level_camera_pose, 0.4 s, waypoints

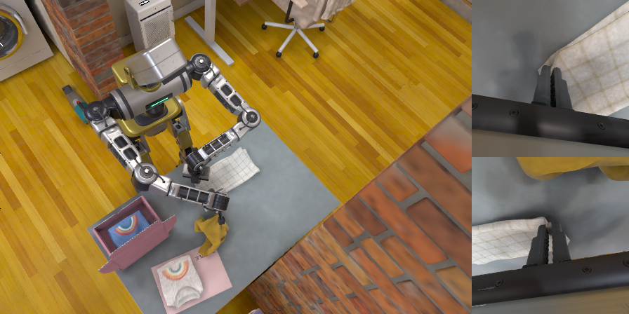R 15 1504 498, -17 91 37, -85 5 -52, 7. L -43 1532 588, 3 100 -1, 99 -3 -14, 3. Base. Camera 1546, 8 90 42, 100 -8 0
R504876374483591537415505448007 L489883397503600499599497486003 B500500500

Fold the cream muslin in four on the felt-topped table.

R504875375483592535414504449005 L490880398505599490600494498006
